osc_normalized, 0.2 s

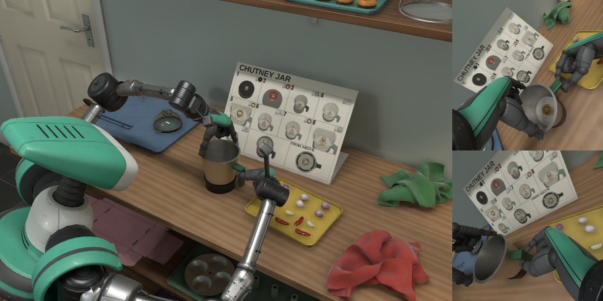R 637 -36 94, -35 85 -41, 93 25 -28, 9, tips 15 30 124, 15 63 125, 7 45 63, -10 43 56, -22 42 51. L 600 54 148, 0 6 -100, -100 -9 -1, 71, tips 15 12 123, 15 -104 124, 6 -43 74, -10 -40 66, -22 -39 60. Base. Camera 160 -889 878, 36 73 -58, 90 -44 0

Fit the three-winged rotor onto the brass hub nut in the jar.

[0.000, 0.000, 0.000, 0.000, 0.000, 0.000, 1.00, 0.000, -0.018, 0.001, -0.007, 0.032, 0.010, 0.000, 0.000, 0.000, 0.000, 0.000, 0.000, 0.000, 0.000, 0.000, -0.011, 0.140, 0.042, 0.001, 0.001, 0.053, -0.38, 0.000, -0.016, 0.005, 0.000, 0.031, 0.008, 0.000, 0.000, 0.000, 0.000, 0.000, 0.000, 0.000, 0.000, 0.000, 0.000, 0.000, 0.000]
